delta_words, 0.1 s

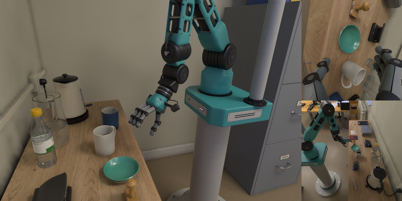R -19 345 610, -49 75 -45, -56 -66 -50, 88, tips 0 -52 122, 19 51 123, 0 51 124, -19 51 124. Camera 489, 0 37 93, 100 -1 0

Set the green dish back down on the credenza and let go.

R right 1 up 6 tipaway 0 open 18t500489499i500510500m500510499r500510499
